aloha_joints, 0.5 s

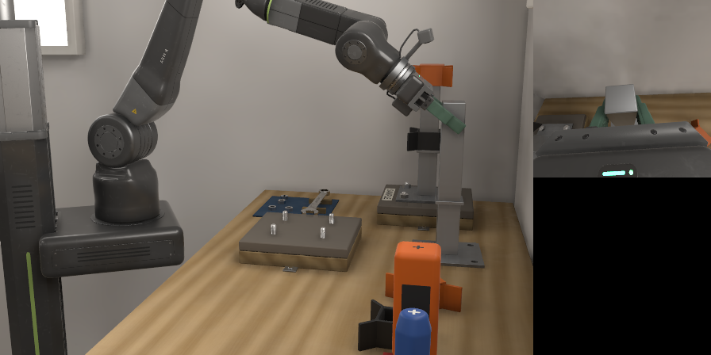R joints 35 37 70 16 22 161, 628 -441 250, 70 -36 -62, -46 -89 0, 40. Torso joints 385. Camera -21 -1540 438, 25 94 -23, 97 -26 -1
[0.605, 0.643, 1.226, 0.277, 0.385, 2.803, 0.36, 0.385]

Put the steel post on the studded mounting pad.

[0.605, 0.625, 1.215, 0.260, 0.413, 2.822, 0.00, 0.385]
